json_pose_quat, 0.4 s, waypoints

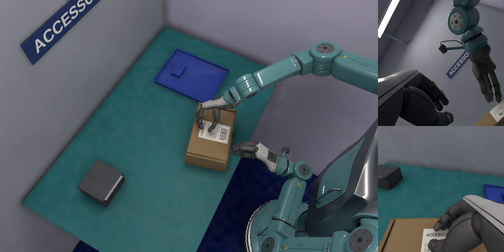R 583 7 914, -16 58 -80, 97 -4 -22, 23, tips 15 31 124, 21 62 126, 6 77 129. L 439 50 950, 86 27 -43, -41 -11 -90, 14, tips 15 -32 125, 21 -61 126, 4 -61 126. Base. Camera 375 528 1902, 23 -43 -87, -85 -53 3
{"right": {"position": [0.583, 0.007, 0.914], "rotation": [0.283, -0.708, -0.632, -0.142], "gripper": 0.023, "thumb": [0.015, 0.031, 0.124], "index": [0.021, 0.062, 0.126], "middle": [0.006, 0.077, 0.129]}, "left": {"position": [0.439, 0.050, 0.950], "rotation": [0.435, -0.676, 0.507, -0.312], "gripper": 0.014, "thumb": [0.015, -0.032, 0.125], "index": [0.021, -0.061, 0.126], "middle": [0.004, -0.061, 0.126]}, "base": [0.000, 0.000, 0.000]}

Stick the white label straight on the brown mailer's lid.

{"right": {"position": [0.542, -0.005, 0.917], "rotation": [0.292, -0.710, -0.628, -0.125], "gripper": 0.015, "middle": [0.003, 0.059, 0.126]}, "left": {"position": [0.440, 0.049, 0.950], "rotation": [0.436, -0.676, 0.506, -0.312], "index": [0.021, -0.062, 0.126], "middle": [0.004, -0.061, 0.125]}}
